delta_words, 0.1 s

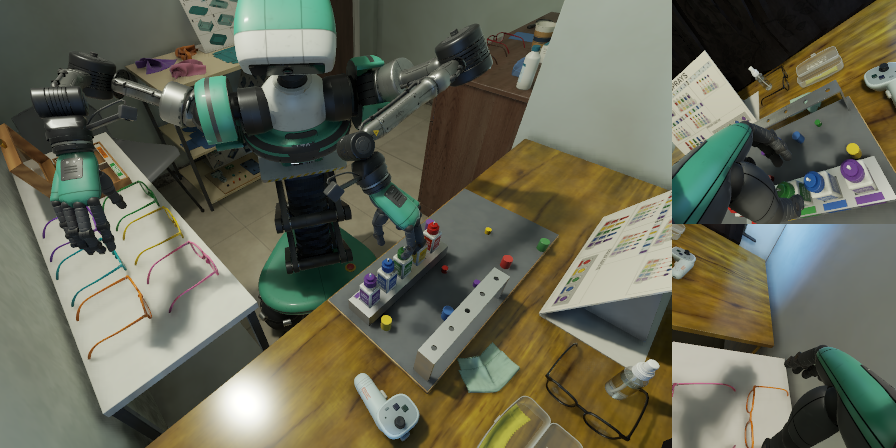R -443 429 457, 0 100 0, 22 0 -98, 96, tips 15 -12 123, 21 106 124, 4 106 125, -13 107 122, -28 104 102. L 92 534 468, -2 100 0, -83 -2 55, 42, tips 15 -18 124, 23 -75 126, 7 -75 125, -9 -40 66, -22 -40 59. Base. Camera 706, -4 70 71, 100 5 0

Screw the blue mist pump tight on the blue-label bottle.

R right 0 L left 6 down 4 near 5 tipaway 1 ccw 27 tipright 1 close 1t500500500m500499500r500500500l500500500 B500500500
